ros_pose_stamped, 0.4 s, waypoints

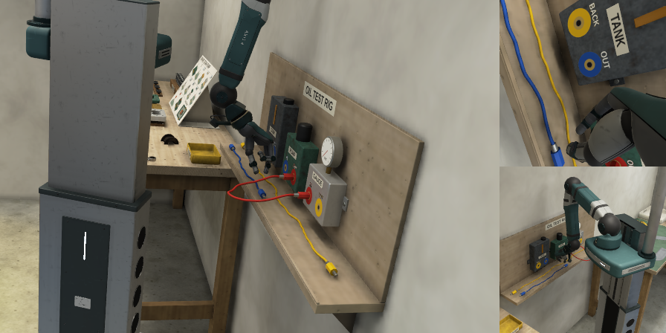R 92 -407 67, -37 -25 -89, 62 -79 -3, 7, tips 15 31 124, 15 62 126, 6 43 74. Base. Camera -1409 -560 584, 94 12 -32, 17 -98 13
pose: {position: {x: 0.0916, y: -0.4071, z: 0.0666}, orientation: {x: 0.918, y: 0.321, z: -0.225, w: 0.059}}
gripper: {position: 0.0070}
thumb: {thumb_x: 0.0150, thumb_y: 0.0308, thumb_z: 0.1244}
index: {index_x: 0.0153, index_y: 0.0623, index_z: 0.1257}
middle: {middle_x: 0.0063, middle_y: 0.0434, middle_z: 0.0744}
base: {forward: 0.0000, left: 0.0000, turn_left: 0.000}

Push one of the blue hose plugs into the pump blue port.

pose: {position: {x: 0.0879, y: -0.4090, z: 0.0577}, orientation: {x: 0.920, y: 0.317, z: -0.221, w: 0.057}}
thumb: {thumb_x: 0.0147, thumb_y: 0.0310, thumb_z: 0.1244}
index: {index_x: 0.0152, index_y: 0.0622, index_z: 0.1257}
middle: {middle_x: 0.0063, middle_y: 0.0434, middle_z: 0.0746}
base: {forward: 0.0000, left: 0.0000, turn_left: 0.001}
